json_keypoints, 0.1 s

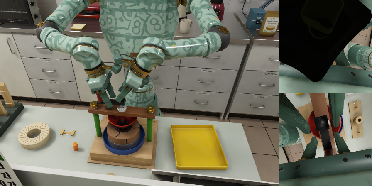R 501 -49 272, 0 30 -95, 100 -1 0, 45. L 500 -9 302, 1 -53 -85, -100 -1 0, 45. Base. Camera 1104 135 790, -78 -10 -62, -12 99 0
{"right": {"points": [500.1, -85.1, 386.0, 468.1, -48.5, 271.6, 533.2, -48.9, 271.7]}, "left": {"points": [499.4, 55.3, 403.1, 467.8, -9.0, 301.5, 533.0, -8.4, 301.8]}, "base": [0.0, 0.0, 0.000]}

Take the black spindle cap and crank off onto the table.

{"right": {"points": [499.5, -85.1, 385.5, 487.6, -48.6, 271.1, 512.7, -48.8, 271.2]}, "left": {"points": [498.9, 55.4, 402.6, 487.3, -8.8, 301.1, 512.5, -8.6, 301.2]}, "base": [0.1, -0.1, 0.000]}
